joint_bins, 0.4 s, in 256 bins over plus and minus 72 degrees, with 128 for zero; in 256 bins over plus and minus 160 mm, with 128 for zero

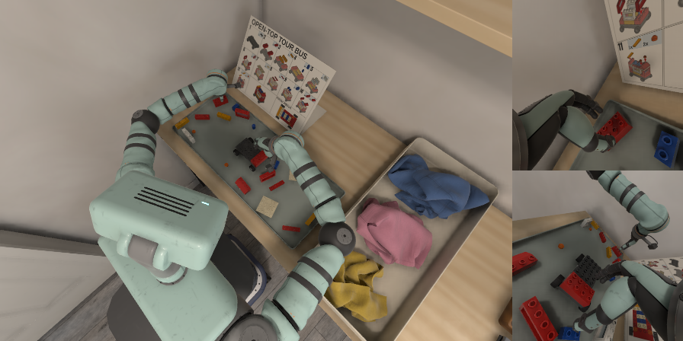R joints 95 21 -67 76 109 -68 4, 509 151 87, -1 0 -100, 6 100 0, 73, tips 12 -4 104, 20 82 105, 6 82 105. L joints 51 69 -27 83 75 -115 123, 585 513 52, 0 -1 -100, -34 -94 1, 42, tips 13 -13 104, 20 -67 105, 5 -67 105. Torso joints 154. Base. Camera 227 -146 897, 24 31 -92, 72 -69 -4

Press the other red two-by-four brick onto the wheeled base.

127 137 133 124 134 123 123 233 128 128 128 128 128 128 128 128 128 128 128 128 128 128 128 128 133 128 128 128 128 128 128 128 128 128 128 128 128 128
